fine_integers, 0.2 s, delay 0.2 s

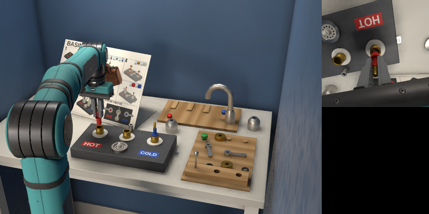R 594 144 126, 0 0 -100, -3 100 0, 10. Camera -547 -460 837, 84 27 -47, 31 -95 0
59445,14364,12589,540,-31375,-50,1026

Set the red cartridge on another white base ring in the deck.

59517,14348,9894,540,-31370,-55,26
